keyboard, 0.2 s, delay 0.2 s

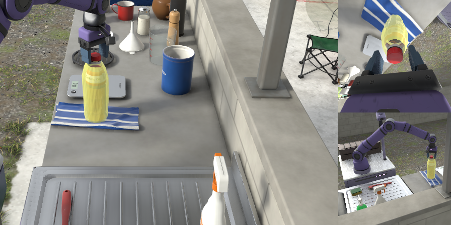R -198 747 1493, 0 100 0, -68 0 -73, 62. Camera 977, 4 54 84, 100 -7 0

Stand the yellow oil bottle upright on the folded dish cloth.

> a4 r34 s9
